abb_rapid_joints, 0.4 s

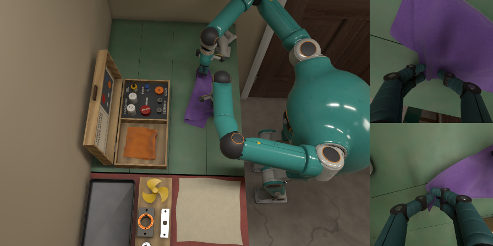R joints 116 86 -79 113 99 -85 -25, 493 -272 816, 1 0 -100, 21 98 0, 0, tips 0 -4 141, 12 6 143, -12 5 144. L joints 130 27 -87 92 -81 80 15, 443 -93 776, 0 1 -100, 23 -97 -1, 22, tips 0 20 145, 12 -19 146, -12 -19 146. Torso joints 310. Base. Camera 620 637 2126, -3 -44 -90, -100 -1 4
T_ROB_R: MoveAbsJ [116.3,85.9,-79.1,112.6,99.4,-84.9,-24.7], vmax, fine, tool0;
T_ROB_R: g_MoveTo 0.0;
T_ROB_R: Set_thumb [0.0,-3.7,141.0];
T_ROB_R: Set_index [11.5,5.8,143.4];
T_ROB_R: Set_middle [-11.5,4.7,143.9];
T_ROB_L: MoveAbsJ [130.3,27.3,-87.4,91.6,-81.0,80.0,14.7], vmax, fine, tool0;
T_ROB_L: g_MoveTo 21.7;
T_ROB_L: Set_thumb [0.0,20.0,144.7];
T_ROB_L: Set_index [11.5,-18.6,145.8];
T_ROB_L: Set_middle [-11.5,-18.9,145.7];
Set_torso [310.4];
Set_base [0.0,0.0,0.0];

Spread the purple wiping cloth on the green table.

T_ROB_R: MoveAbsJ [116.3,85.8,-79.1,112.5,99.5,-85.0,-24.7], vmax, fine, tool0;
T_ROB_R: Set_thumb [0.0,18.1,126.3];
T_ROB_R: Set_index [11.5,-12.9,133.5];
T_ROB_R: Set_middle [-11.5,-13.7,133.5];
T_ROB_L: MoveAbsJ [130.2,27.2,-87.5,91.6,-81.1,80.0,14.7], vmax, fine, tool0;
T_ROB_L: g_MoveTo 16.0;
T_ROB_L: Set_thumb [0.0,14.3,143.3];
T_ROB_L: Set_index [11.5,-15.2,145.3];
T_ROB_L: Set_middle [-11.5,-15.1,145.2];
Set_base [0.2,0.1,0.0];
